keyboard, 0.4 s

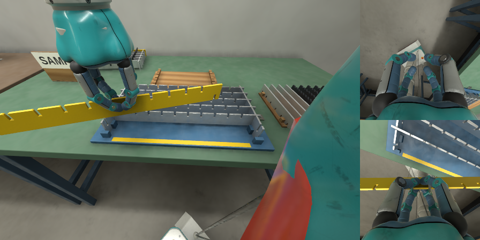R -103 135 183, 0 100 1, 89 0 -45, 3, tips 0 -9 121, 9 0 122, 0 7 122, -7 0 123. L -480 105 -122, 0 100 0, -85 0 53, 27, tips 0 20 123, 20 0 123, 0 -20 123, -20 0 123. Base. Head -44 44. Camera 269, 0 69 72, 100 0 0

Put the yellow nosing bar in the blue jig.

R> x3 L> w2 B 3 9 -12.4
